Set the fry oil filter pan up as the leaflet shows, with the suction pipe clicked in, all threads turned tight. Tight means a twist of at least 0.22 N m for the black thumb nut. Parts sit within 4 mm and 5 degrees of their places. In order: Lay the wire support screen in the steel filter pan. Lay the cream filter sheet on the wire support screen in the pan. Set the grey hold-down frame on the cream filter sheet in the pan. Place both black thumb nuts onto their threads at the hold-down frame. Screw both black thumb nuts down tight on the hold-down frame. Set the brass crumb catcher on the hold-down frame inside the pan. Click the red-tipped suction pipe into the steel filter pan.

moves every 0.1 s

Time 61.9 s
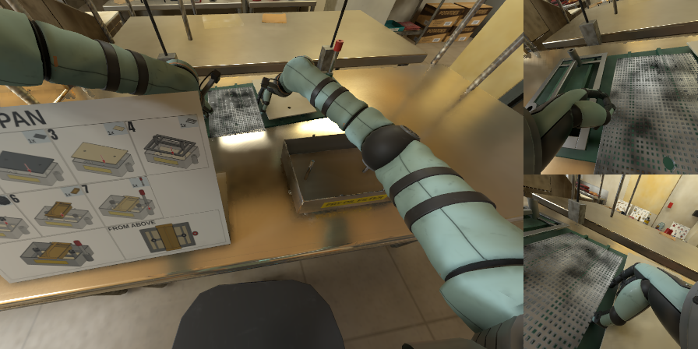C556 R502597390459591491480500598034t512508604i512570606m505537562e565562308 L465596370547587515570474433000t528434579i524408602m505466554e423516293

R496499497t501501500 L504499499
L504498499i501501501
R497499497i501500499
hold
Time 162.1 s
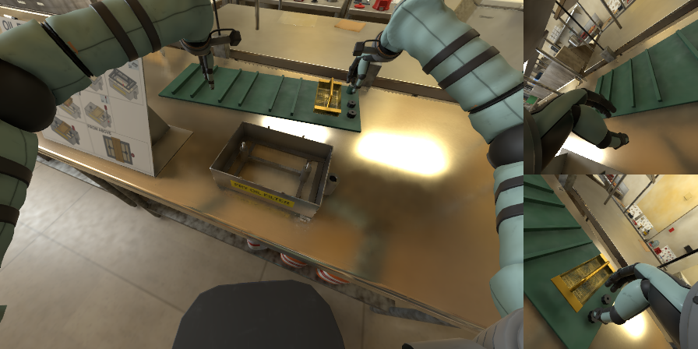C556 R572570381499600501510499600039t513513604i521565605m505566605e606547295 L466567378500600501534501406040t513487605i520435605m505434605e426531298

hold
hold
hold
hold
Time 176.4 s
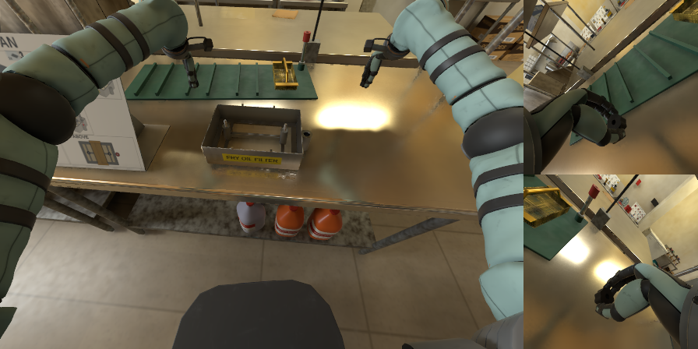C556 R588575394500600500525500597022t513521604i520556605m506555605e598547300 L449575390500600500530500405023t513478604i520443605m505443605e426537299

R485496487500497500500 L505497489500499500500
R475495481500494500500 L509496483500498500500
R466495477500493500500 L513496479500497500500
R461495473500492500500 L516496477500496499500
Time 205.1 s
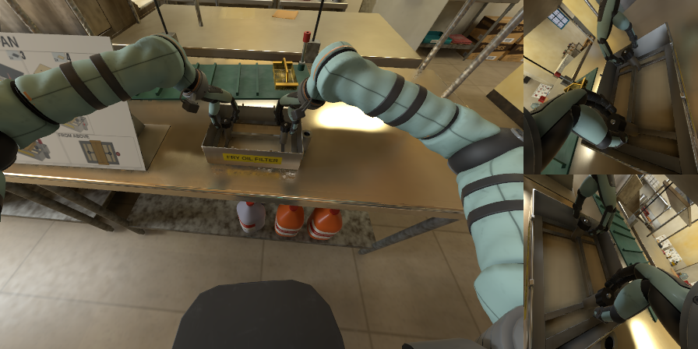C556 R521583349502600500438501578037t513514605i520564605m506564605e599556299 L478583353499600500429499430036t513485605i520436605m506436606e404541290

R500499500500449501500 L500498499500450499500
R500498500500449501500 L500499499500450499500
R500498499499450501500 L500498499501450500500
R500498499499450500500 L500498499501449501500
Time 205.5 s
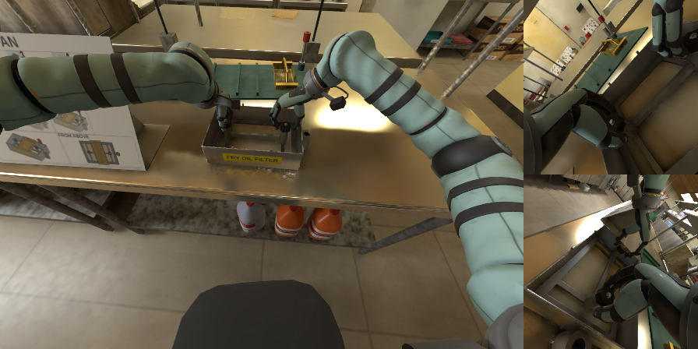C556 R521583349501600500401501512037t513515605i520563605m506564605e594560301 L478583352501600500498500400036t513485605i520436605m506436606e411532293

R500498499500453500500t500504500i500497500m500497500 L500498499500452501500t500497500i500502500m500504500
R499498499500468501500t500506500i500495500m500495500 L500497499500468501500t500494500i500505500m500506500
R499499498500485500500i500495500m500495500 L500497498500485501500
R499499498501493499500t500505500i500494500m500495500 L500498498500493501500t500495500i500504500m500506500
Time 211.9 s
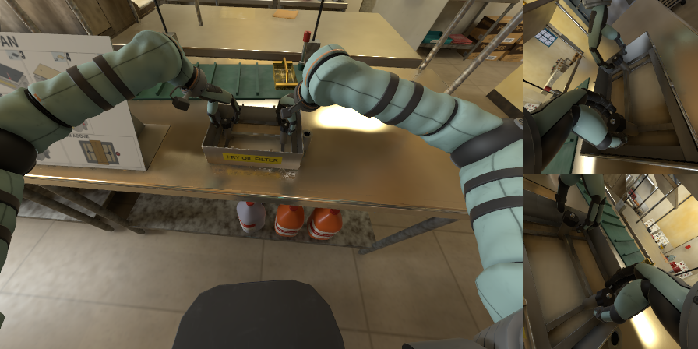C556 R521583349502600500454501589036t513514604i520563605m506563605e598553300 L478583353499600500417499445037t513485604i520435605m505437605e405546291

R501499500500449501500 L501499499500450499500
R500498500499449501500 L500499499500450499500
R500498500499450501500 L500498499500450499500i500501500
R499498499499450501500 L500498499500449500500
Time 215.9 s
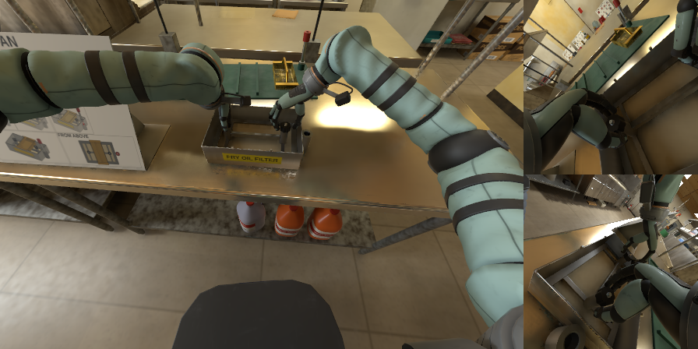C556 R521583349500600500400500493036t512515605i520563605m506564605e591558303 L478583352501600500517500401036t513485604i520436606m506436606e415529294

R499498498500468500500t500506500i500496500m499495500 L500497499500468501500t500495501i500506500m500506500
R499498498500485500500m500495500 L500497498500485501500t500495500
R499498498500493499500t500505500i500496500m500495500 L500498497500493501500t500494500i500506500m500506500
R499498498501496499500t500505500i500496500m500495500 L499498498500496501500t500494500i500506500m500506500
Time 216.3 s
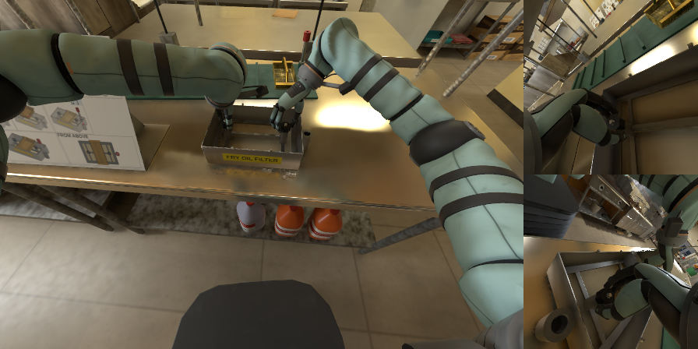C556 R520583349500600500408500461026t513521605i520560605m505559605e584557305 L478583352501600500548500412026t513480605i520442606m506441606e424525296

R500498499501501500500t500505500i500496500m500501500 L499498499500500501500t500499500i500502500m500502500
R501498499500508500500t500503499i499500500m500499499 L500499499500508500500t500494498i499503499m500503498
R501499498500526499500t501509497i499497499m500496498 L500499498500526500500t501487496i499505498m499505497
R500499498500543499500t502513496i498494498m500491497e527509487 L500499498500543500500t501483495i499507498m499507497
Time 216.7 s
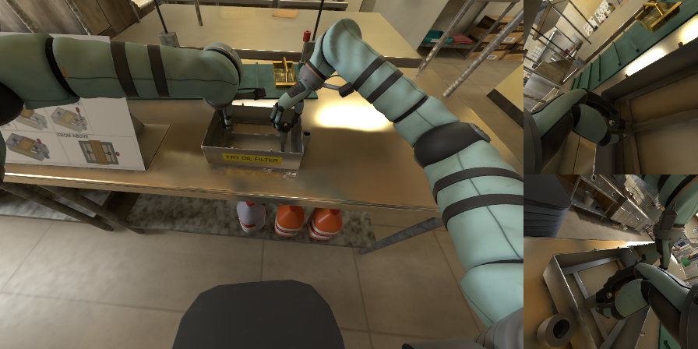C556 R521583349501600500402501478024t512523604i520559605m505558605e588557304 L478583352500600500532500405023t513479605i520444606m505443605e419527295

R500498499500550500500t503514496i499493498 L500498498500550500500t501485496
R500498499501552501500 L499498499500551500500t501485496i499509498m500508498
R500498498501552501500i499493499 L499498499500552499500
R499498498501551501500 L499498499501552499500
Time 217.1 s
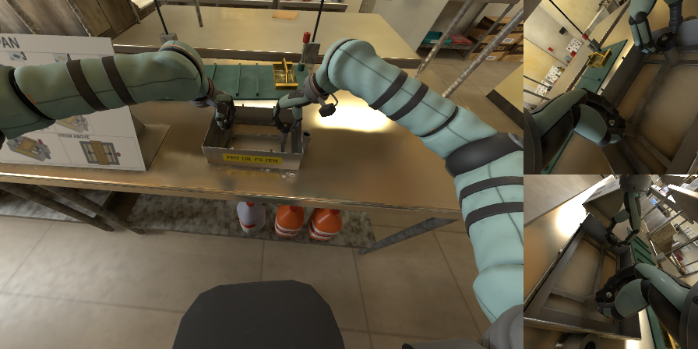C556 R521584349501600500416501554022t512523604i520558605m506557605e600556299 L478584352499600499456499410022t513478604i521444606m505443606e406538291

R499498499501551501500t502514496 L499498500501552499500
R499498499500551501500 L500498500500551499500
R499498499500551500500 L500498500500551500500
R499498499500552500500 L500498500500552500500
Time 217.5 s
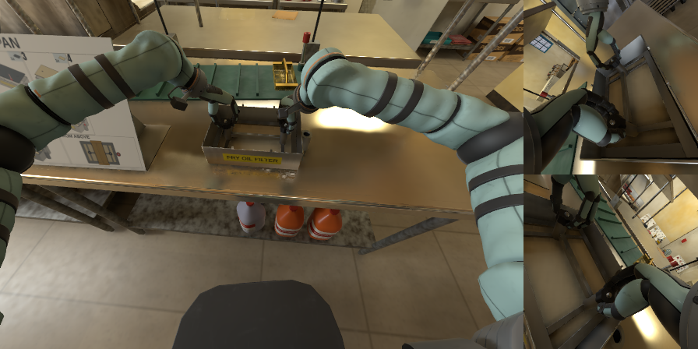C556 R521584349500600499479501598022t512523604i520557605m505556605e596548302 L478584353499600501405499468022t514479604i521444606m505444606e408547293

R500498500500552499500 L500498499499552499500
R500498500501548499500 L500498499500549499500
R500497500501530499500 L500498499500530500500
L501498499500510501500
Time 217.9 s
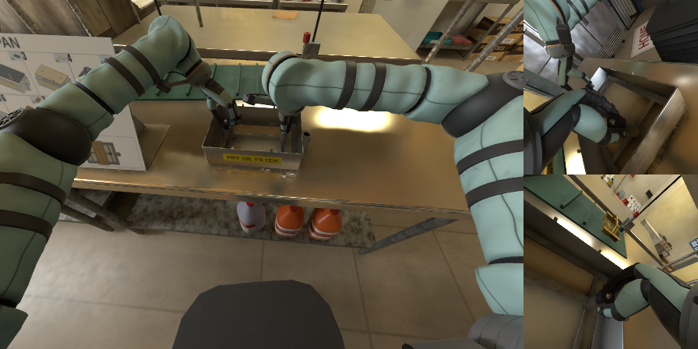C556 R521584349499600500542500591022t511522604i520557605m505556605e583537306 L478584353501600500405501532022t514478604i521444606m505444606e423549299

Lt498485496i498509497
R500497500500500499500
L500498499500500500500
Rt503512497i500496499m500496499 Lt499489497i499507498m500505498
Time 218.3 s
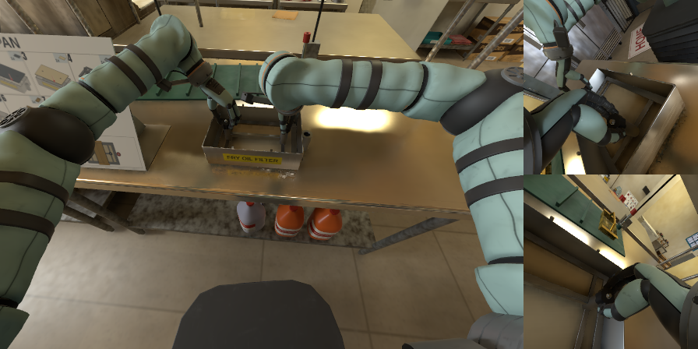C556 R521584349500600500543500590022t511522604i520557605m505556605e582537307 L478584353500600501406500534022t514478604i520444605m505444606e424549299

R500498500500502500500t501504500i500499500m500499500 L501498499500502500500t500496499i500502499m500502499
R500498500500503500500t500499500i500501500m500501500 L501498499500503500500t500501500i500499500m500499500
R500498500499499499500t500499500i500502500m500501500 L500498499500500500500t500501500i500499500m500499500e506504502
R500499499499492499500t501499500i500502500m500502500 L500498499500492500500t499502500i500498500m500498500e497508499
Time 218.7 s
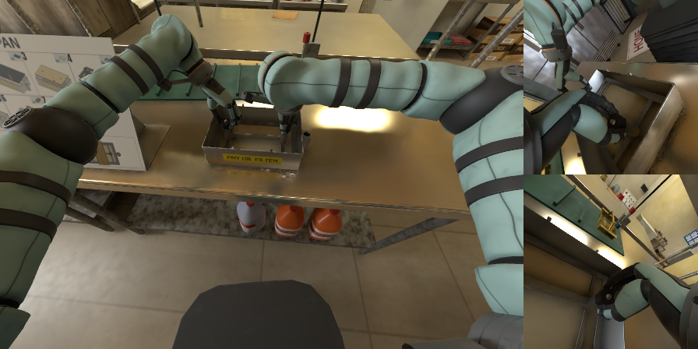C556 R521584350500600500545500590025t510519605i520557605m505557605e582537307 L478584353501600501406500535025t515480605i521442606m505443606e425550299

R500499498500474500500t501499500i500503500m500503500 L500499498499473500500t500502500i500498500m500498500
R500499498500455500500t501495500i500505500m500505500 L500499498500455500500t499505500i500494500m500494500
R501499498500447500500t501495500m500505500e535536486 L500498498500448500500
R501498499500446500500t501497500 L500498498500447499500t499503500i499496500
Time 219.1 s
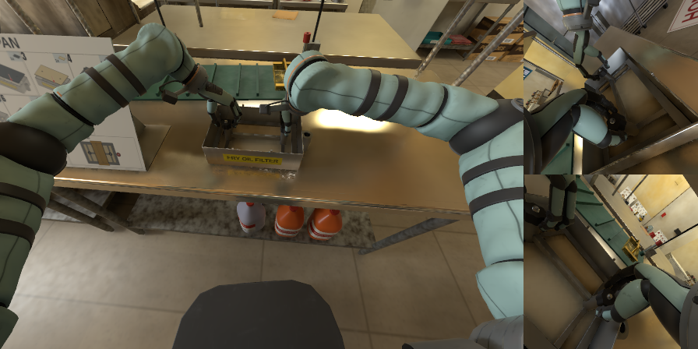C556 R520584349501600500488500599034t511516605i520562605m505562605e594547302 L478584353499600500403499478034t514484605i521437606m505438606e410551294

R501498499500446500500t501499500 L501498498500446499500i499499500
R501499500500446501500 L501498498500446499500
R501499500499446501500 L500499499500447499500
R501499500499446501500e490518504 L500499499500447499500
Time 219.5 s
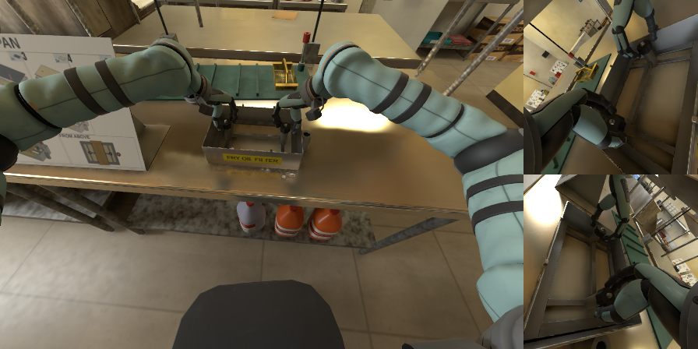C556 R521584349502600500419501558036t512515605i520563605m505563605e600555299 L478584353500600499450499413036t513485605i520436606m505436606e405542291

R500498500500446501500 L500498499501446500500
R499498499500446501500 L501498499501446500500
R499498499499446500500 L500497499500446500500
R499498498499450500500t501504500i500498500m500497500 L500498499500450501500t499497500i500503500m500504500
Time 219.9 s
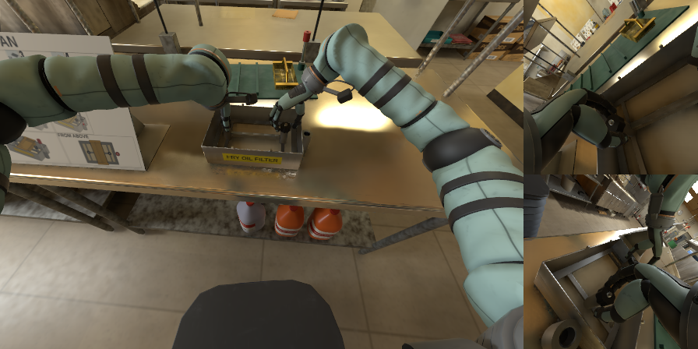C556 R521583349500600500401501489036t512515605i520563605m505563605e589558304 L478584352502600500520500402036t513485605i520436606m505436606e417532296

R499498498500467500500t501506500i500495500m500495500 L500498499500466502500t499494500i500506500m500506500
R499498499500484500500 L500497498500484501500
R499498498500492499500t500505500i500495500m500495500 L499497497500493501500t500495500i500506500m500506500
R499498498501496499500t500505500i500501500m500501500 L499498498500496501500t500501500i500506500m500506500
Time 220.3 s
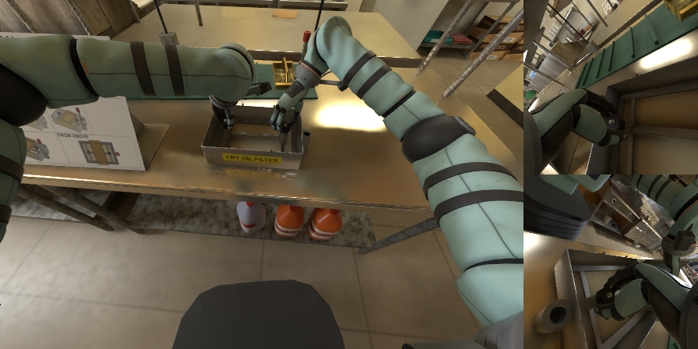C556 R521583349500600500415500447026t513521605i520560605m505559605e580555307 L478583352501600501560500420026t513481605i520442606m505442606e427527297

R500498498500501499500t500505500i500501500 L500499499500500500500t500501500i500506500m500506500
R501498499500507500500t500505498i499497499m500497499 L500499499500507500500t500494498i500502499m500503498
R500498498500519500500t501514495i499491498m500491497 L500499498500519500500t501482496i499505498m500506497
R500498498500530500500t502523492i498486497m499487496 L501498497500530500500t502474492i498509497m500510495
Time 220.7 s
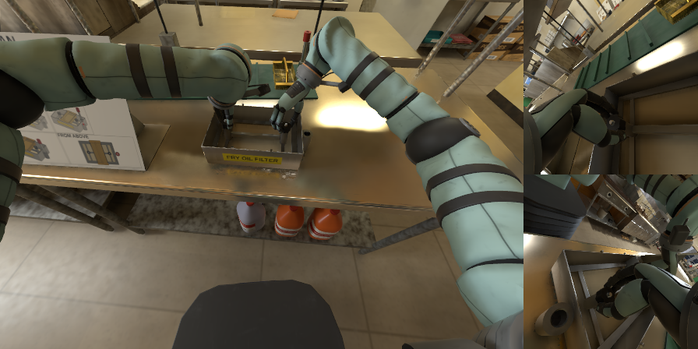C556 R521583349500600500411500454024t513523604i520560605m505559605e584556305 L478583353500600501554500416024t513481604i520445606m505445606e423529297

R500498498501535500500t503524491m499488496 L500498498500535500500t503473491i498512496m500512495
R500498498501536500500t504524491 L500498499500536500500i498513496m500513495
R500498499500535501500i499488497 L500498499500535500500t502477492i499512496m500512495
R500498499500535501500 L500498499500535500500t501482494i499510497m500510496
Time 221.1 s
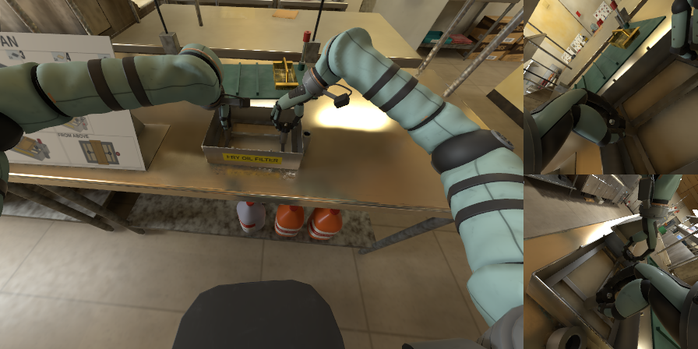C556 R521583349501600500401501513021t511524604i520557605m505556605e595558301 L478583352500600500498500400021t513478604i520444605m505445606e411537293

R500498499500535500500t505524491 L500498499500535500500
R500498499500535500500t506522492i498489497m500492497 L500498499500536500500
R500498499500535501500t506520493i498491497e504494498 L500498499500536500500m500509496
R500498499500536501500t506519494m500494498 L500498499500536500500
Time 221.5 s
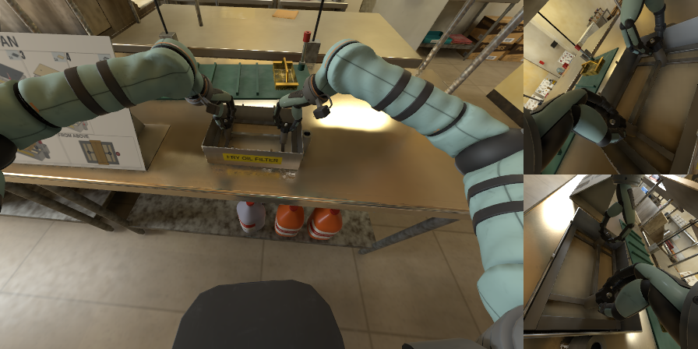C556 R521583349500600500421500562020t510523604i521556605m505556604e601555298 L478583353500600500446500416022t515479604i520444605m505445605e405543290

R500498499500536500500t507519494i498492498 L501498498501536500500t497482495m500508497
R500498499501536499500t508522492i498491497m500492497 L501498498501536500500t496479494i499511497m500509497
R500498499501536500500t509524491i497490497m500491497 L501498498500536500500t496477492i499513496m500510496
R500498500500533500500t510525491i497489497 L501498498500533500500t496474490i499514495m501511495
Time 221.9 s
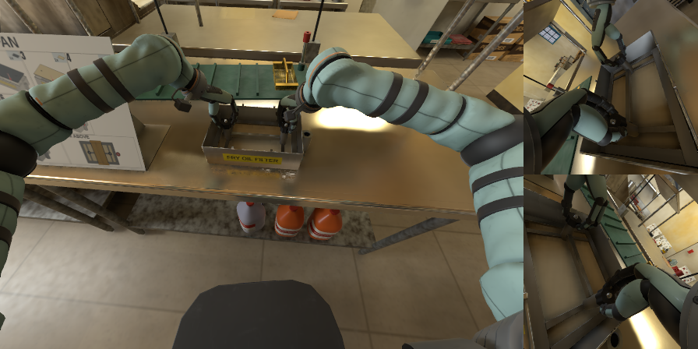C556 R521584349500600500465500594020t507524604i521556605m505556605e599549300 L478584353501600500410501456021t517478605i519444606m504446605e406549291

R500497500500521500500t512525491 L501498498501521500500t494475490
Rt513524491m499490496
Rt515525491 L501498496500502501500t491475491
hold
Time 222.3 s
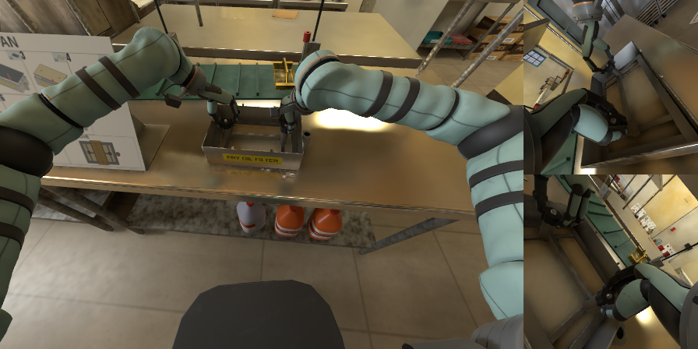C556 R521583349500600501482499598019t506524604i520555605m505556605e596547301 L478584353501600501404501472020t519478604i520443605m504447605e409551292

R501498499500503499500t516525490 L501498497500503501500
R500498499500513499500 L501498497500512501500t489475490
R500498499499524500500t517525490 L501498496500522501500
R500498500499529500500 L501498496500526501500
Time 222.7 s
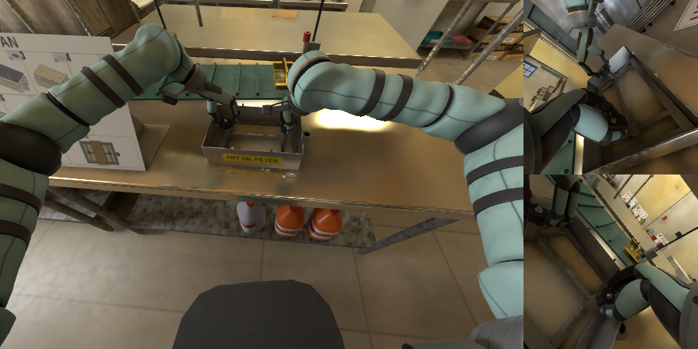C556 R521584349499600500501500600019t506524604i520555605m505556605e593544303 L478584353501600501401501488020t519478604i520443605m504447605e412551294

R500498500500528499500 L500498497500525501500t488475490
R500497499500518499500t518526489 L500498496500516501500
R500497499500507499500 L500498496500507501500t486476490
hold
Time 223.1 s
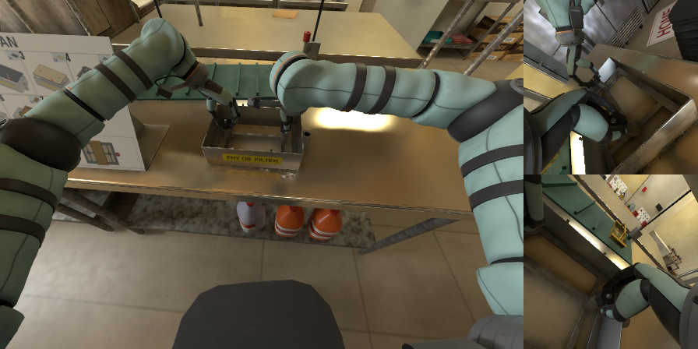C556 R521584349500600500526500597019t505523603i521555605m505555604e587540305 L478584353501600501401501510020t519477604i521443605m504447605e417552296

hold
R500498499t511513497i498495498m500495498 Lt493488497i499508498m501505498
Rt499500500i499500500m500499500 L500499496t501500500i500500501m500499500
Rt500499500i500501500m500501500 Lt500501500i500499500
Rt501499500i500502500m500502500 L500498496t499501500i500498500m500498500
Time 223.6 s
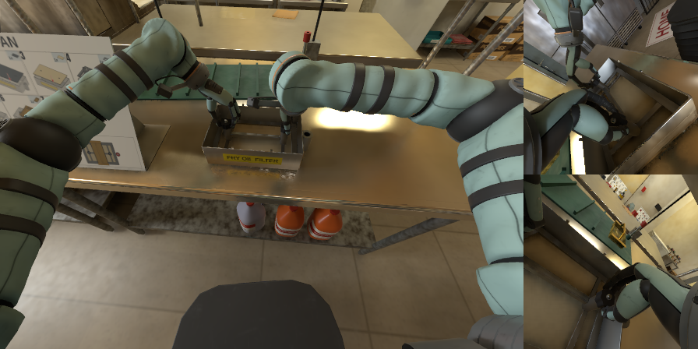C556 R521584349500600500527500596022t503521603i521556605m505557605e587540305 L478584353501600501401501511022t521479604i521442606m503447605e417552296

R500497498t502498500i500502500m500502500 L500497496t499502500i500498499m500497500
R500495498t502498500i500503500m500503500 L500495497t499503500i500497500m500496500
R500491498t505492500i500508500m500507500 L499492498t496506500i500495500m501491500
R500488499t507494501i499508500m500505500 L499489498t495505500i499496500
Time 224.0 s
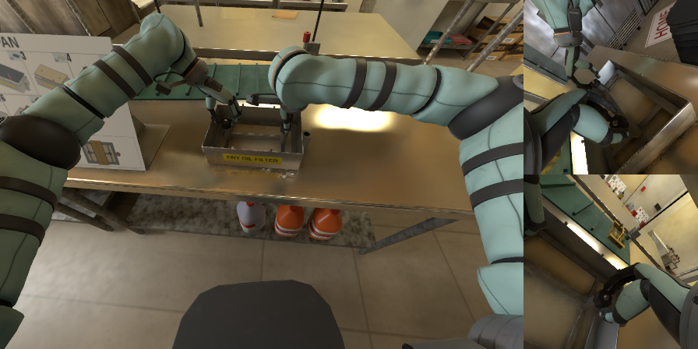C556 R521582349500600500527500596029t505519603i521560605m505560605e586539305 L478582353501600501401501512030t519482604i521439606m503442605e418551297

R501481500t506496501i499504500 L500481498t495503500m502495500
R504475500t505504501i499497501m500497501 L499474498500499500500t496501500m501498500
R513478499500499499500t503506500i500496500m500496500 L496472496500496500500t497502500i500498500m501498500
R524483500500498499500i500495500m500496500 L493473493500492501500
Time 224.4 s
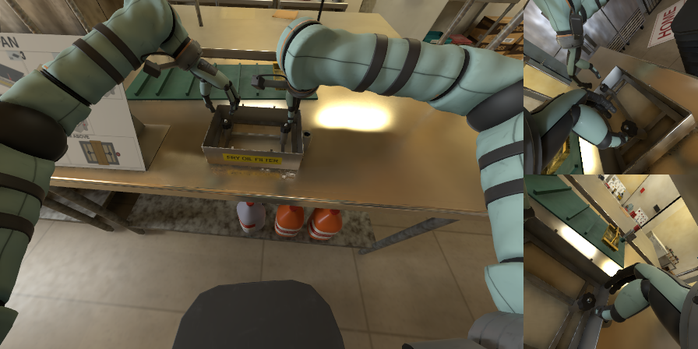C556 R525573350501600500526499597029t513519604i520561605m505560605e589533304 L477571352500600500400500508038t513486605i520435605m505436605e417545297

R537490502500496498500t501505499i500498499 L490474489500489500500
R547496503500495497500t501511498i500495499m500495499e535510483 L488476488500486500500e478486489
R551498504499495497500t500501500i500499500m500499500e536512480 L487478487500484500500e477485487
R552499504499496497500t500507499i500495500m500496499 L486478487499484500500
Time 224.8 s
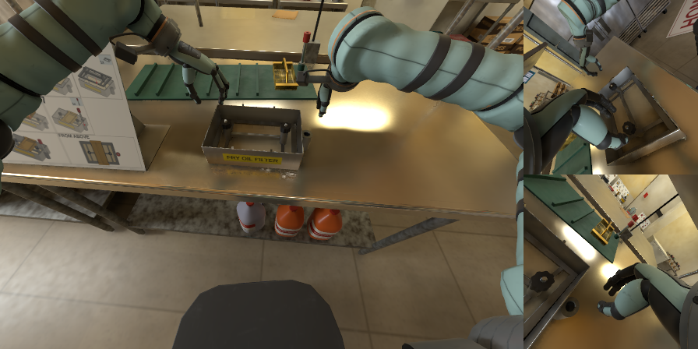C556 R546571352505600500519499598020t513525603i520558605m505557605e604536296 L471561347500600501401500485040t513487605i520435605m505435605e406539291

R551499503500496497500t499495502i500501501m500502501 L485478487499485499500
R551500503500495496500t499496501 L485478487500485499500
R551500504500495496500i500502500m500502501 L485478487500484500500
R552499504500495497500 L485478487499484500500
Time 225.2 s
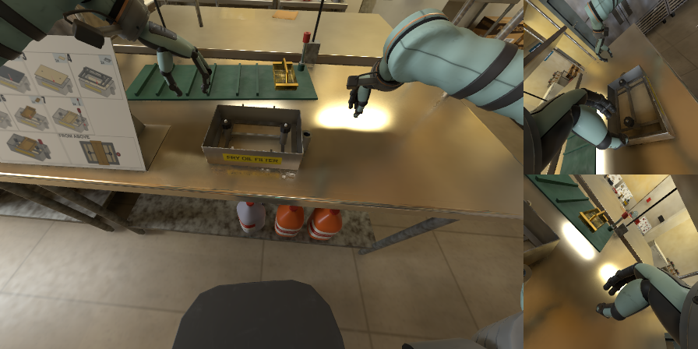C556 R569572354510600500511499599024t512521605i520558605m505558605e618538284 L465552342500600501408501461040t513487605i520435605m505435605e397533284

R552499503500495497500t500499500 L486478487499485500500
R551499504500495497500 L485478487500485500500
R551499504500495497500 L485478487500484500500
R551499503500495496500 L485478487499484500500
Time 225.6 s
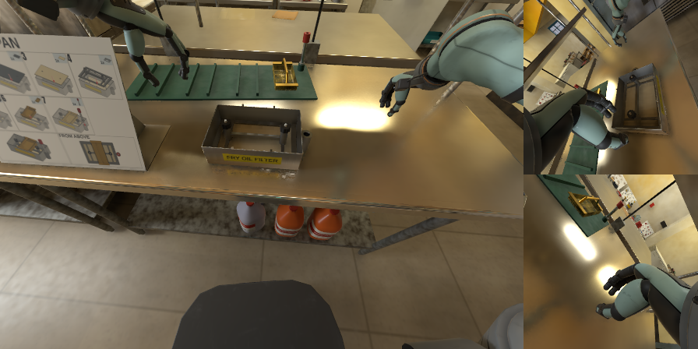C556 R592572356514599501503499600025t512521605i520558605m505558605e626537272 L458543336500600501420501440040t513487605i520435605m505435605e391526276

R551499503500496496500 L485478487499484500500
R551499504500496497500 L485478487500484500500
R551499504500495497500 L485478487500485500500
R551499503500495497500 L486478487500485500500
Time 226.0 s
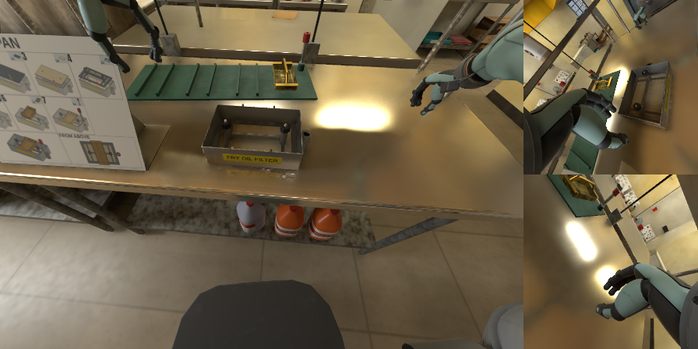C556 R615572359518598501496499600025t512521605i520558605m505558605e630535265 L452533331500600501437501422040t513487605i520435605m505435605e387519268

R551499503500495496500 L486478487500484500500
R551499503500495496500 L485478487500484500500
R548499503500495497500 L485479487500485500500
R544499503500496497500 L487480488500487500500
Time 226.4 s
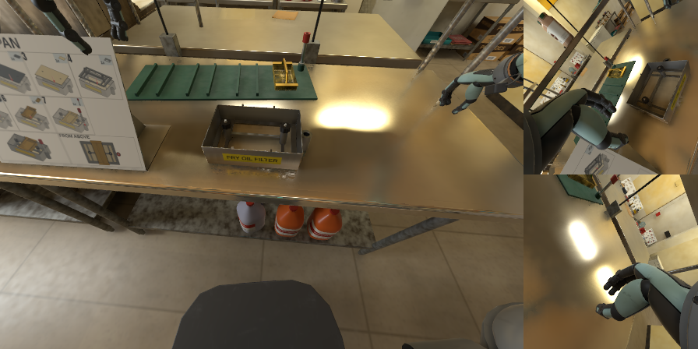C556 R638573361522598503488500599025t512521605i520558605m505558605e630537264 L445524326501600501457501410040t513487605i520434605m505435605e385514262

R533499502500497497500 L490485491500490500500
R520499501500498498500 L493490494499493500500
R509498500501499498500 L496494497
hold
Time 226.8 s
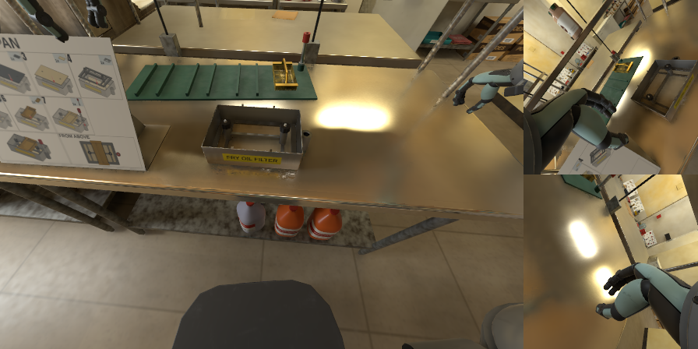C556 R646573362524597504485500599025t512521605i520558605m505558605e630539265 L443521324501600500465500406040t513487605i520434605m505435605e385511259

hold
L499499498
hold
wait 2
R498498499 L498499499
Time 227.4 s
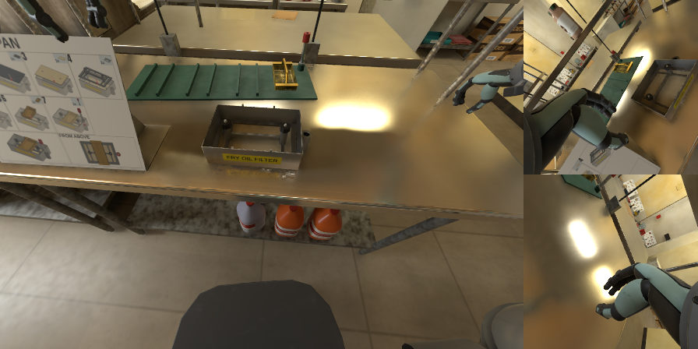C556 R646573362524597504486500599025t512521605i520558605m505558605e630539265 L443521324500600500465500406040t513487605i520434605m505435605e385511259

hold
L499498499
hold
hold
B500499504
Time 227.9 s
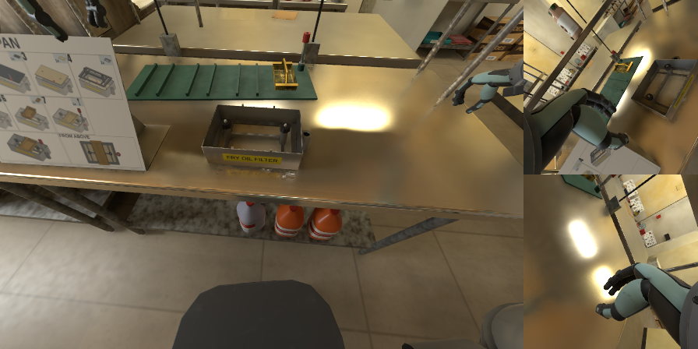C556 R646573362524597504486500599025t512521605i520558605m505558605e630539265 L443521324500600500465500406040t513487605i520434605m505435605e385511259

B502496514
B504492529
R500499500 B505488543
B507484554
